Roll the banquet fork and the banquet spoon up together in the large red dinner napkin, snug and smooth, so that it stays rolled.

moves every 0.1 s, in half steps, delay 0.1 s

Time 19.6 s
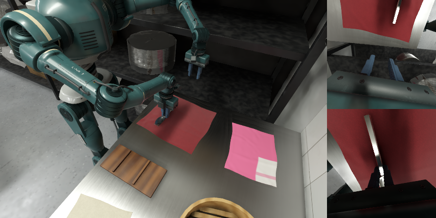C544 R506667412500600500583500444012e462592353 L543635453500600500418500557038e516553518

R500502500500500500527 L496504500
R498500499 L489508500
R498498499 L480514501
R498494499 L472520500
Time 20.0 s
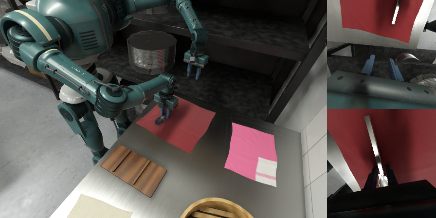C544 R506667412500600500583500444029e462592353 L542636453500600500418500557038e516553518

R492480499 L463530500
R482470497 L455542499
R461472489 L443550497
R439480480 L433556495501500498500
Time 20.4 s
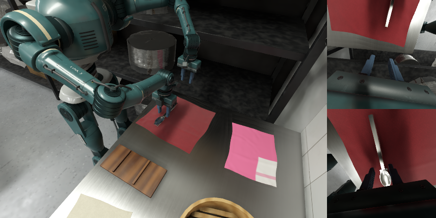C544 R504663412500600500583500444039e462590351 L534642453500600500418500557038e516556519

R417492469498500499500 L425558494
R406504465 L421560492499500497500e505542493
R411512469 L428558493e502550494
R422518473 L439556495e500556496
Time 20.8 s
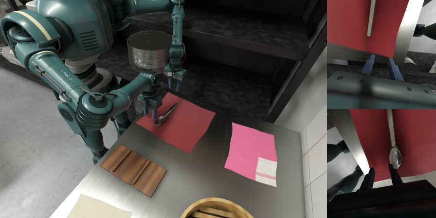C544 R487661406501600499583499444039e455589339 L518655452501600500418501557038e517563517

R447524481500500500500 L460550497e500544496
R472528489 L477542497e497540497
R491524496 L492528499e496532500
R498516499 L498518499498500499500e495520507
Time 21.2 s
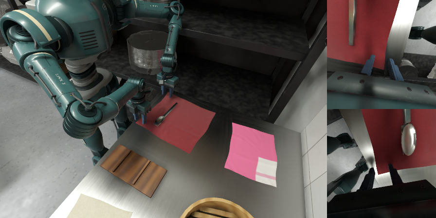C544 R475665401502600500583498444039e448591333 L508666451501600500418501557038e517573516

R500508500 Le497510503
R500508500
hold
hold
Le504496491
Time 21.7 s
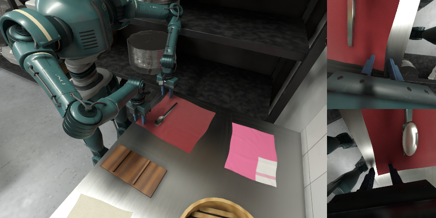C544 R475667401501600500583499444039e448592333 L508667451501600499418502557038e516576517

Le509480482
Le513468473
Le514460469
L502508501e513464468
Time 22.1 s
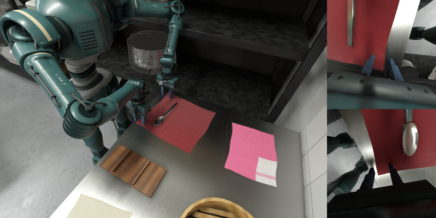C544 R475667401501600499583499444039e448592333 L508667451501600499418502557038e518571514

Le510470470
hold
hold
hold
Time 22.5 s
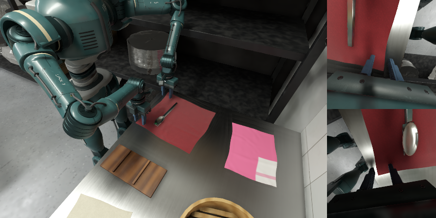C544 R475667401501600500583499444039e448592333 L508667451501600499418502557039e520564508

R506506496498500499461 L508506497500498500461
R514506491 L516506491e501506498
R521504485 L520504488e500512500
R519504486 L516504491e499512502
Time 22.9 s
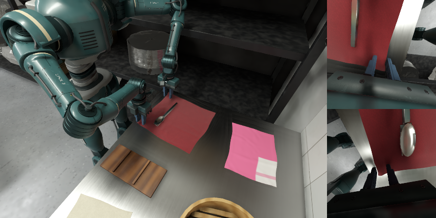C544 R476667400502600499583498444023e448592333 L510667449501600498417502556022e520565508

R512504492 L510504496e499510502
Le500504500
hold
hold
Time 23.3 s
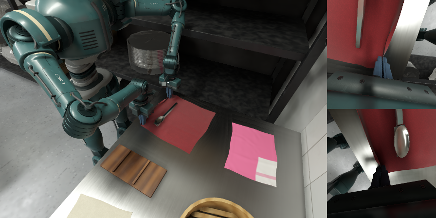C544 R478667399502600499583498444002e448591333 L512667448501600498417502556002e520567509

R492504503505500509500 L495502507506500507500
R486500509509500514500 L487500512510500513500e500506500
R477496515513500520500 L479496515514500519500e499514504
R476492518516500524500 L476492518516500524500e498518506
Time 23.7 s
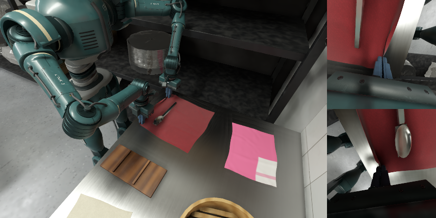C544 R476666400495600503583506444002e447591333 L510667450495600503417494556002e520567508

R485486511513502520500 L485486511513500520500e499512504
R497482501509502514500 L497478501511500515500e501504498
R512474492508500512500 L513470490508500512500
R524470484509500510500 L527464481506500511500
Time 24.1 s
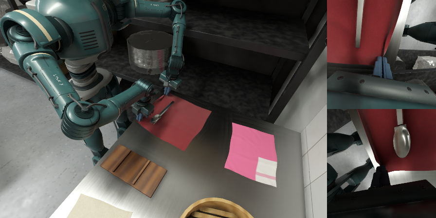C544 R474663402481597512580522445002e447591332 L508663451482597513419478555002e520570509

R535474477507500509500 L539468472508500512500
R539486472508500512500 L547480469508500512500
R539498472508500512500 L547498469506500511500
R536510475507500509500 L542512471507500509500
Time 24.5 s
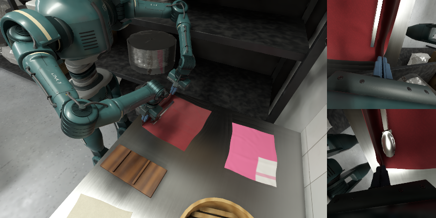C544 R481659396473595519578532446002e447589331 L517657445473595518422468553002e521569502

R530518480505500509500 L536522474505500509500
R524522482503500508500 L530526478504500506500
R520520487502500505500 L524524484505500504500
R514514491503500503500 L518516488503500503500
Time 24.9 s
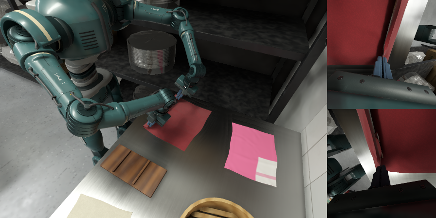C544 R488662392467592522576539448002e449591334 L524662440467592522424461552002e522574491

R507506494 L511508494
hold
hold
hold
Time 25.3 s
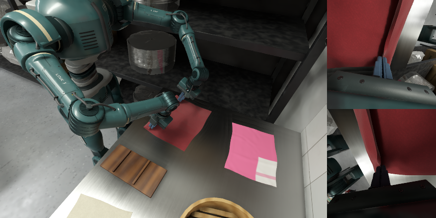C544 R489664391466591523575541448002e450591335 L526664439466591523424459551002e521576487

R501500498500500500537 L500500500500500500537
R503500499499500497500 L503498499499500497500
R505498498497500497500 L503498497497500497500
R508496497496500494500 L506496496496500494500
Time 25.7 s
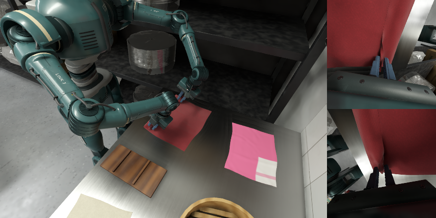C544 R489664391467592523576540448016e450591335 L526664439467592522424460552012e521576488

R517498490492498488500 L517498490492500488500
R528500479488500482500 L530500480488500482500e502486505
R542500469484500476500 L543500472484500476500e503484499
R553498463481500473500 L553498463482502474500
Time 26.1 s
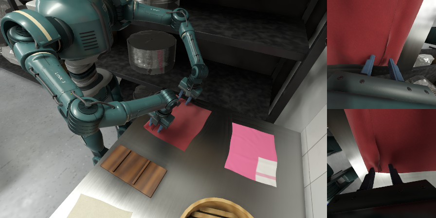C544 R494663388477596516579528446039e450590334 L531663435477596515420473554039e522574489

R566490458482500474500 L563490456482500474500
R575484452485500477500 L571486451484500476500
R583484447489500485500 L576486449490500483500
R586494446493500491500 L574494450494500489500
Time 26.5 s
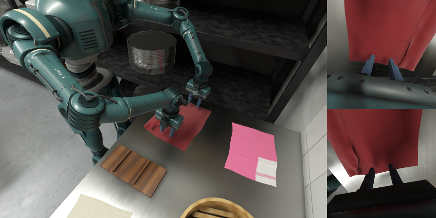C544 R509661378495600504582506444039e452585334 L546661426495600503418494556039e522572487

R580506450496500494500 L566506453
R566516459 L554516461
R543524474 L534524475
R520528487 L518528488
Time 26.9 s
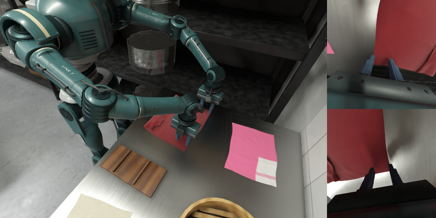C544 R524662369498600501583502444039e458585342 L558662417498600501417498556039e519578473

R509524495 L508524497
R503518499 L503518499
hold
hold
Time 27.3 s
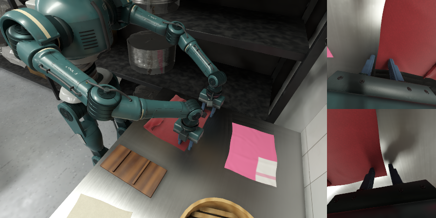C544 R527667367498600501583502444039e460587346 L560668415499600501417498556039e516582467

hold
hold
R500504500 L500504500
R500508500 L500506500
L500506500
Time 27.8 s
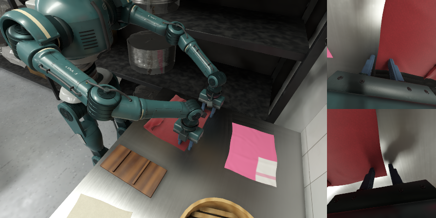C544 R527667367499600501583502444039e460587346 L560668415499600501417498556039e516583467

hold
hold
R491506505500500500461 L492506503500500500461
R486506509 L486506509e512488524
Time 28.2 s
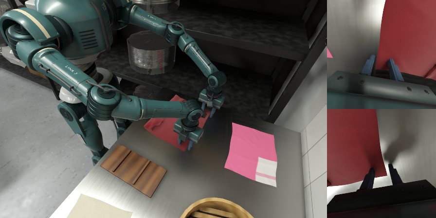C544 R527667367499600501583502444038e460588346 L560668415499600501417498556039e516583466

R483504510 L484504513
R483504510 L484504513
L490504509
R497504501
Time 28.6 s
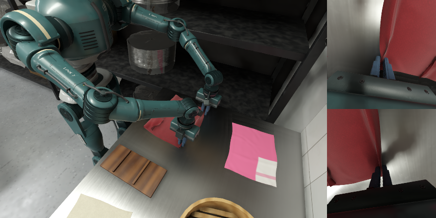C544 R524667369499600501583502444003e458588343 L557668417499600501417498556005e518580472

hold
hold
hold
R491494505 L493494506
R483480510 L485482511
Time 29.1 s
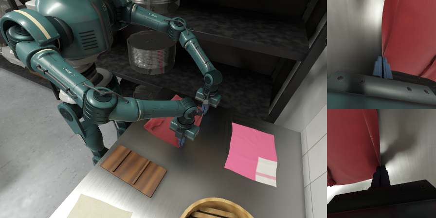C544 R524667370499600501583502444002e458588343 L557668418499600501417498556002e518580472

R470458520498500499500 L473460519498500499500
R458442531 L458444529
R447430537502500501500 L447434535501500503500e512444567
R439426540505500504500e483464467 L441432539505500504500e508442561
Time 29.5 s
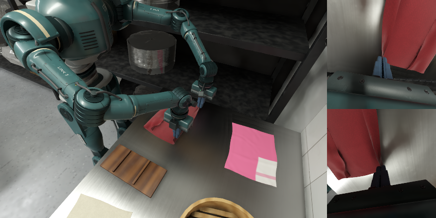C544 R516657375499600500583501444002e455583337 L549658423499600500417500556002e521573483

R436426541504500506500e485458473 L439428540504500506500e502446559
R435426543503500508500e488464480 L439428540504500506500e496450554
R431432548505500509500 L435436543505500509500
R431440548505500509500 L433446544505500509500
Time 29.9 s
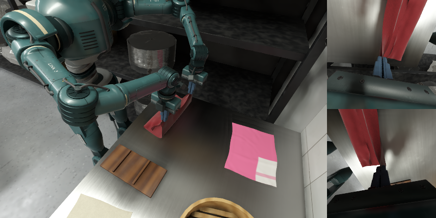C544 R502641384496600503583505444002e451576330 L536642431496600503418495557002e522561496

R423462553507500509500 L427468548507500509500
R415486557506500511500 L422492551508500512500
R412506558507500514500 L421512553508500512500e491498533
R415520557508500512500 L424524551508500512500
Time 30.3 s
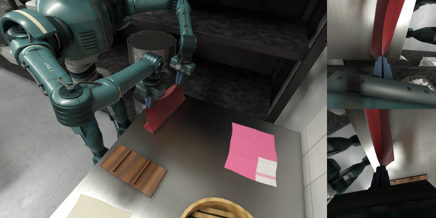C544 R484634395489599507582513444002e449574328 L520637442489599507418487556002e520557507

R423538553507500509500 L430536545506500511500
R431552548507500509500 L436546541507500509500
R435560543505500509500 L442552537505500509500
R441562539504500506500 L448554533504500506500
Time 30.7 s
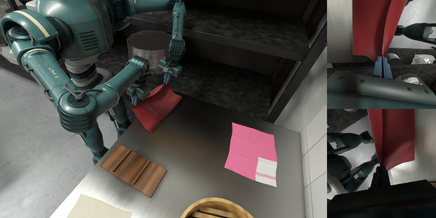C544 R468643407482598512581522445002e449581330 L505645452482598512420478555002e518560513

R450560534504500506500e500536517 L458552531505500504500
R462556526 L467546523503500503500
R476542516 L477536515
R485528511 L486524509
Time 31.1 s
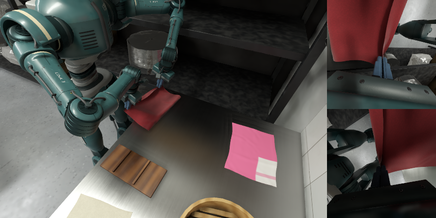C544 R458655413478597514580526446002e449589333 L496656458479597515420474555002e518566515

R492514503
L499502502
hold
hold
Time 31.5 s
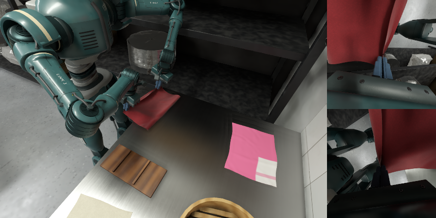C544 R456658414479597515580526445002e449592334 L495658459479597515420474555002e518567515

R502498501500500500540 L500500500500500500540
R502498501500500500540 L500498500500500500540
R503496499500500500540 L501496498500500500540
R504494495498500499540 L506494496498500499540
R515490489497500497540 L514490491497500497538
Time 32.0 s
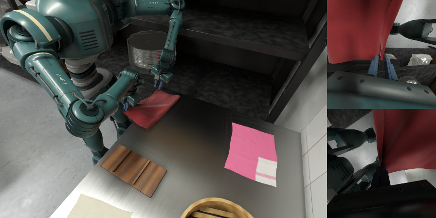C544 R457658414479597515580526445002e449592334 L495658459479597515420474554023e518567515

R529486481496500494540 L526486484496500494500
R547486469495500491540 L539486472495500491500e505486487
R560490457492500488535 L552490462492500488500e507486483
R569496452491500486500e500488494 L559496459491500486500e506492481
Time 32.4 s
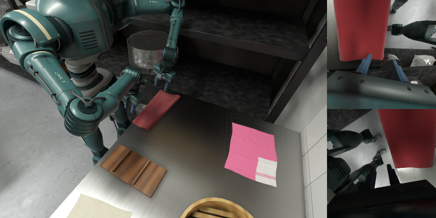C544 R463655410483598511581521445035e449588333 L500655455483598512419479555059e518565514

R571502451491500486500e499480491 L562502458491500486500e506498479
R569506452491500486500 L561508460491500486500e505504476
R563512456492500488500 L553514463492500488500e506506481
R547524469493500491500 L541522473493500491500e504512478
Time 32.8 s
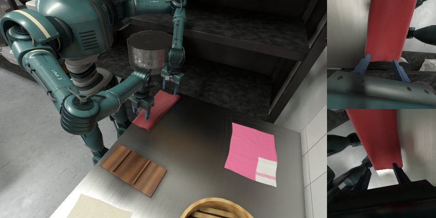C544 R478655399494600504582508444061e449584331 L513655446493600505418492556061e520565509

R530532480494500493500 L527532481495500491500
R514540491 L514540491
R504544495 L503544497
R501534498 L500534500
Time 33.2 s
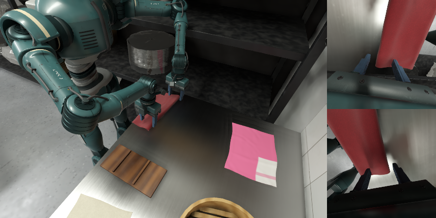C544 R485662395498600501582502443061e449585332 L520662441499600501417498556061e520568505

R499522502 L501522503
R500510500 L499510502
R500504500
L500504500
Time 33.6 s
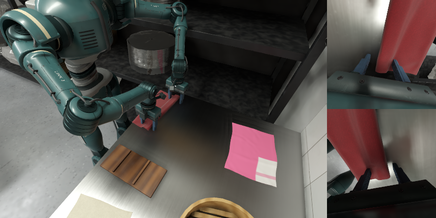C544 R486667394498600501582502443061e449588333 L520667442499600501417498556061e520571504

hold
R500504500500500500460 L500504500500500500460
R501504498500500500460 L500504500500500500460
R501504498501500498460 L503504499500500500460
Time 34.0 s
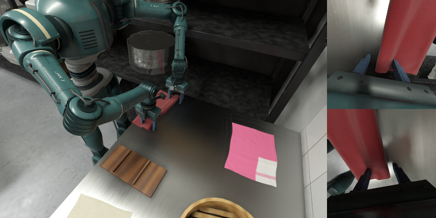C544 R486667395498600501582502443059e449588333 L520667441499600501417498556057e520571504

R501504498499500497460 L503504499500500500460
R501504498498500499490 L502504501500500500460
R501504498500500500490
R501504498500500500490
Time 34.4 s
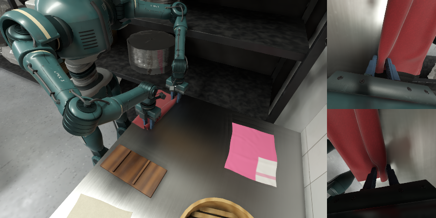C544 R486667394499600501583502444031e449588333 L520667441498600501417498556022e520571504

R499504497500500500490
R499504497500500500490
R500504500497500501492
R500504500497500501494
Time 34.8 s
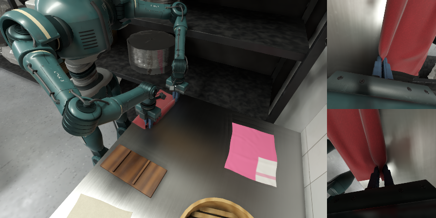C544 R486667394499600502583502444011e449588332 L520667441498600501417498556003e520571504

R501504498500500500500
R499502497 L502502501
R501490498498500499500 L503490499499500497500
R501476496497500497500 L503476499
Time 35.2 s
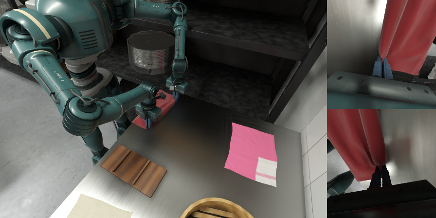C544 R486667394499600501583502444006e449588333 L520667441499600501417498556003e520571504

R501478498499500497490 L502478501
hold
hold
hold
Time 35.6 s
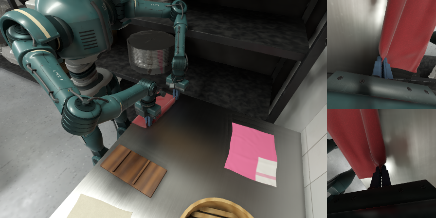C544 R486663394500600500583500444004e449586332 L520664441500600500417500556003e520570506

R506490496 L506490496
R513478490 L513478490
R526458482498500499500 L526458482e504476491
R538440474 L536440475499500497500e504464489
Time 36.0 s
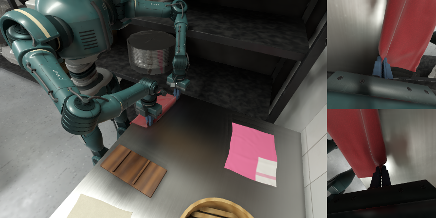C544 R487661393500600500583500444004e449585331 L522661440500600500417500556003e520568505

R547424467499500497500 L545424468497500497500
R554414461497500497500 L551416464497500497500
R559410459498500495500 L553412463497500497500
R561412460498500495500 L556414462498500495500
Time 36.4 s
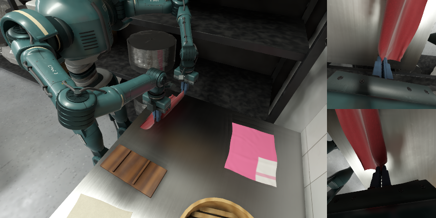C544 R498645386502600499583498444004e450576329 L531646434502600499417502556003e521561503

R565420457496500494500 L562420458496500494500e502466468
R569434452494500493500 L565434455494500493500e502472462
R577460447493500491500 L575460448495500491500
R583484443493500491500 L582484445494500489500
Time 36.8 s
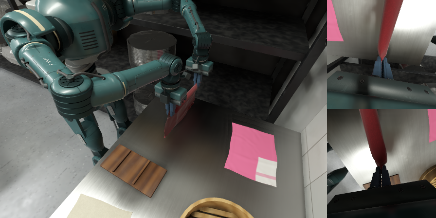C544 R512628376506600496583493444004e452567329 L545629424506600496418507556003e521554496

R574504450493500491500 L573506452494500489500
R550518466494500489500 L550520466493500491500
R507532494495500491500 L509532495494500493500
R470540520 L470540520498500495500e501504530
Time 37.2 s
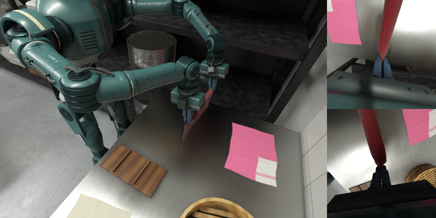C544 R527628366512599492582485444004e455567333 L560629414512599491418515556003e522557486

R444546538 L445546541
R432550546 L434550547
R430558547503500503500 L431558550503500503500
R433564544504500506500 L434564547506500507500
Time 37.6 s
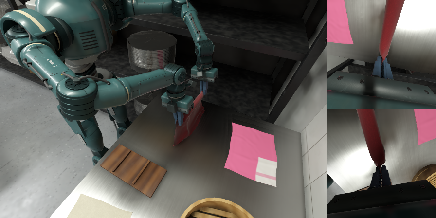C544 R517638373514599490582483445004e452571330 L550638421514598490419518555003e522559495

R438570542505500509500 L438568542507500509500e498522521
R438574542506500511500e498534506 L441572541506500511500e497524514
R447568537506500511500 L446568539506500511500e498524510
R453562533507500509500 L452562535507500509500
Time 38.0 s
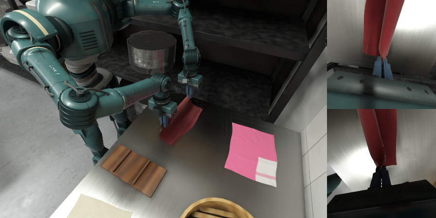C544 R503653383508599494582490444004e450579330 L535653431508600494418510556003e522564500

R459550527507500509500 L462550526507500509500
R471538519505500509500 L473540519506500507500
R483526510 L482526512502500505500
R489516506501500503500 L488516508501500503500
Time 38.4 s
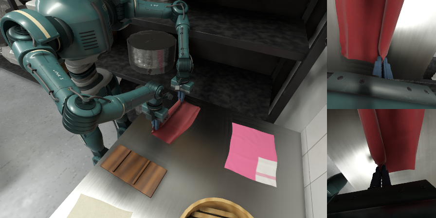C544 R494664389501600499583498444004e450585332 L527664437502600499417502556003e521569501

R494506504 L496506505502500501500
hold
hold
hold
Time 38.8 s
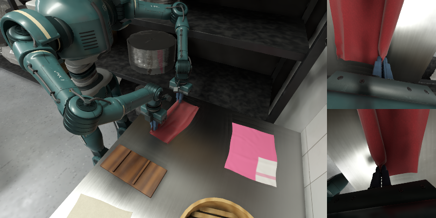C544 R492666390500600500583500444004e450587332 L525666438500600500417500556003e521571501

R498500499500500500535 L500500500500500500535
L500498500
hold
R502496501 L500496500
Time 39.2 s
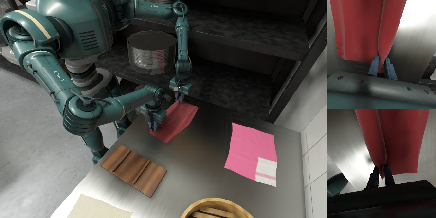C544 R492666390500600500583500444016e449587332 L525666438500600500417500556017e521571501

R502486501 L500486500
R503476499 L501476498
R507466492 L507466492
R517460485 L517462485
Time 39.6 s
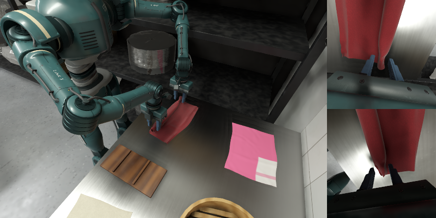C544 R493662389500600500583500444039e449585332 L525663438500600500417500556038e521569502

R532470474 L534470473
R545484462501500503500 L549486459e505494459
R552504456 L563504450501500503500
R553518459 L568518448
